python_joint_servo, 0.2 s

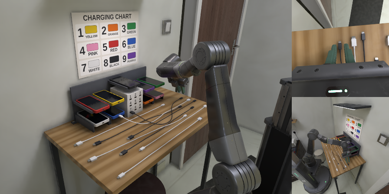R joints 85 36 70 -30 65 78, -49 -609 906, -44 -23 -87, -47 88 0, 19. Torso joints 258. Camera 550 414 1384, -31 -86 -41, -94 34 2
arm.servo_j([1.489, 0.625, 1.223, -0.530, 1.131, 1.353])
arm.gripper.move(0.019)
torso.move(0.258)

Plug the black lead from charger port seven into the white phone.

arm.servo_j([1.492, 0.664, 1.234, -0.544, 1.103, 1.409])
